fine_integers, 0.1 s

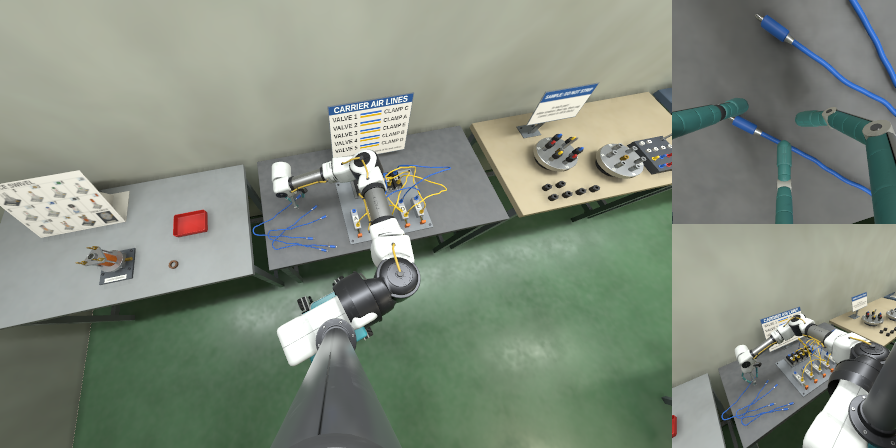R 611 -96 43, 2 -6 -100, -29 96 -6, 45, tips 0 -47 200, 17 10 200, -17 10 199. Base. Head -28 69. Camera 28 -32 1139, 32 -17 -93, -46 -89 0
61096,-9588,4277,-4538,30978,-946,4476,0,-4685,20005,1682,1012,19976,-1708,1015,19919,0,0,0,-4822,12000

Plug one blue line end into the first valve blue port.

57682,-11568,4761,-3186,31147,-1619,4530,0,-4705,20006,1683,1066,19914,-1718,1057,19899,6,1,1,-4819,12000
